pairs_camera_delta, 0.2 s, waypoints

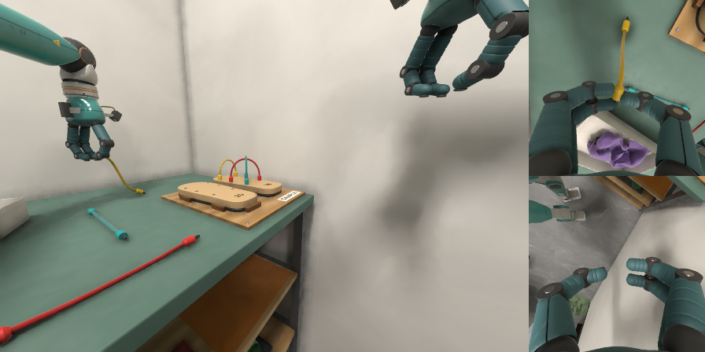R 233 -105 230, 0 98 21, 6 -21 98, 24, tips 0 -21 130, 12 20 130, -12 20 130. L -425 -38 449, 1 98 20, 96 5 -28, 5, tips 0 13 128, 12 -10 130, -12 -9 130. Base. Camera 162, 0 -98 -20

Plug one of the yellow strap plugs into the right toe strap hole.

R: position x=+0 y=+0 z=+0 grip=+1 thumb thumb_x=+0 thumb_y=+0 thumb_z=+0 index index_x=+0 index_y=+1 index_z=+0 middle middle_x=+0 middle_y=+1 middle_z=+0 | L: position x=+7 y=-35 z=-19 rotation rx=-0.2 ry=+0.0 rz=+0.0 grip=-5 thumb thumb_x=+0 thumb_y=-11 thumb_z=-6 index index_x=+0 index_y=+10 index_z=-5 middle middle_x=+0 middle_y=+9 middle_z=-4 | base forward=+0 left=+0 turn_left=+0.0
